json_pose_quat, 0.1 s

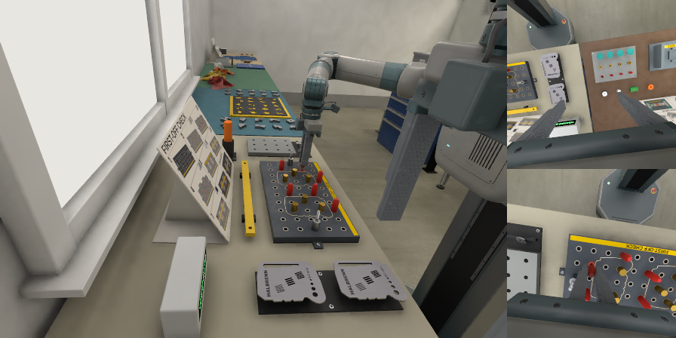R 475 -271 43, -1 0 -100, 0 100 0, 17. L 570 430 313, 0 0 -100, 0 100 0, 128. Base. Camera 746 581 485, -9 -87 -49, -100 7 6
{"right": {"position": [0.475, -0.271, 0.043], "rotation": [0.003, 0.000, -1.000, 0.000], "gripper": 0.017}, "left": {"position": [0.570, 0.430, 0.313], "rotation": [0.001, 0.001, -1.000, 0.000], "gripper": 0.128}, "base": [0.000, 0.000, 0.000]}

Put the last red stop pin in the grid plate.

{"right": {"position": [0.475, -0.271, 0.038], "gripper": 0.000}}
